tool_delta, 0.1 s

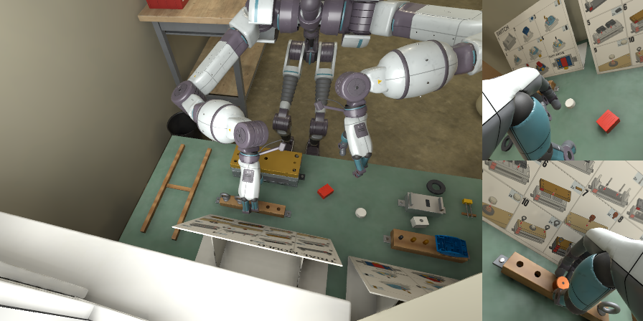R -52 874 432, 0 100 0, -26 0 -97, 19, tips 22 39 152, 33 78 154, 9 79 154. L 268 786 509, 0 100 0, -28 0 96, 41, tips 22 -16 146, 22 -100 148, 8 -54 93. Base. Camera 925, -9 82 57, 99 11 0

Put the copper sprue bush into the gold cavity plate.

R499500495500500500485t501511497i499495499m500494498 L500500500500500500501t500500500i500500500m500500500 B500500500
